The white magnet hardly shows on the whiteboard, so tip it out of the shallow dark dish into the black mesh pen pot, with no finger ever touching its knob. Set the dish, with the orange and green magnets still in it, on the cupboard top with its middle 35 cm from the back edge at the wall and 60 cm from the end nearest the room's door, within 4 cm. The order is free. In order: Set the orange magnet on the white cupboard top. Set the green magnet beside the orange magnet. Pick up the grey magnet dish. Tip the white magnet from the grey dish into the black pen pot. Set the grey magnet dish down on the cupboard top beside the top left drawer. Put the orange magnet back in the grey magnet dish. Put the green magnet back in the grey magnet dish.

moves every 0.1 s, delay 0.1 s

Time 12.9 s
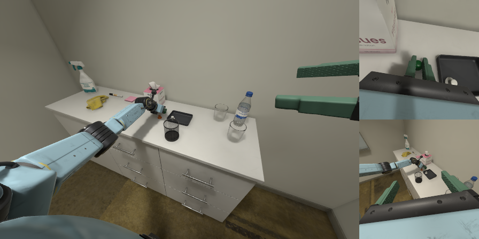C538 R551524304439532572571483568110e626562238 L473620428540563566586500448016e432577320

hold
L500500500500500500516
hold
hold
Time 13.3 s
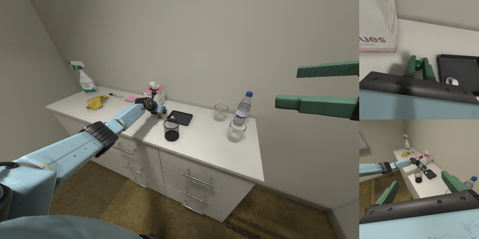C538 R551524304439532572571483568110e626562238 L473620428540563566586500448032e432577320

L500500500
L500496500
L500488500
L505480497
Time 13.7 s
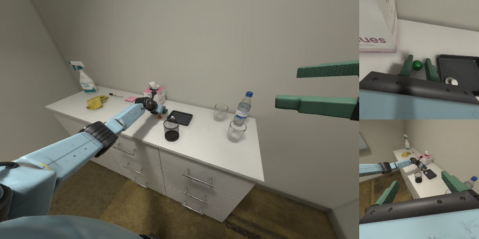C538 R551524304439532572571483568110e626562238 L473617428540563566586500448032e431577320

L514475492499499501500
L525478487498498501497
L533485483498496501500e507506498
L538493480497496501500e513509497
